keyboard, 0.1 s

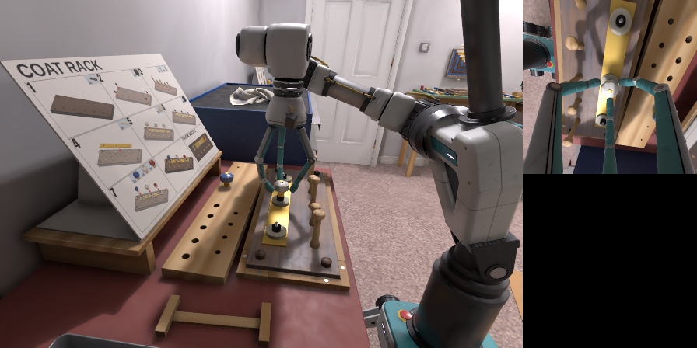R 55 291 567, 0 100 0, -88 0 47, 41, tips 0 -27 199, 23 14 200, -23 13 200. Base. Camera 362, 1 42 91, 100 -3 0

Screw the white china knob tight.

> q12 x1
